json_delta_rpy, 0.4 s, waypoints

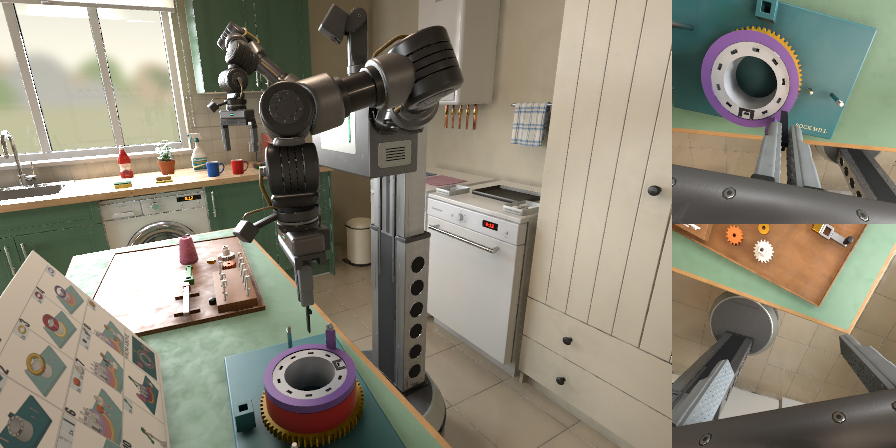R 372 -228 346, 0 0 -100, 50 -87 0, 110. L 516 539 182, -3 0 -100, -17 -98 0, 8. Base. Camera 743 1053 482, -47 -83 -31, -86 50 -4

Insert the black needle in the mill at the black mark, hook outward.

{"right": {"position": {"x": 0.1, "y": -0.1, "z": 0.0}}, "left": {"position": {"x": -23.4, "y": 60.3, "z": -23.3}, "rotation": {"roll": 0.1, "pitch": 0.5, "yaw": 0.0}, "grip": 0.00}}
